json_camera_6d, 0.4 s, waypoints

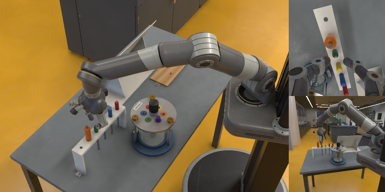R -202 100 1579, -5 64 77, -64 -61 46, 29, tips 0 -27 176, 30 124 157, 0 25 178, -30 124 157. Base. Camera 1431, 0 -69 -73
{"arm": {"position": [-0.202, 0.100, 1.579], "rotation": [-0.764, 0.468, -0.443, -0.643, -0.611, 0.463], "gripper": 0.029, "thumb": [0.000, -0.027, 0.176], "index": [0.030, 0.124, 0.157], "middle": [0.000, 0.025, 0.178], "ring": [-0.030, 0.124, 0.157]}, "base": [0.000, 0.000, 0.000]}

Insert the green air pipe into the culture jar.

{"arm": {"position": [-0.201, 0.127, 1.607], "rotation": [-0.764, 0.468, -0.445, -0.643, -0.611, 0.462], "gripper": 0.030, "thumb": [0.000, -0.028, 0.176], "index": [0.030, 0.124, 0.158], "middle": [0.000, 0.025, 0.178], "ring": [-0.030, 0.124, 0.157]}, "base": [0.000, 0.000, 0.000]}
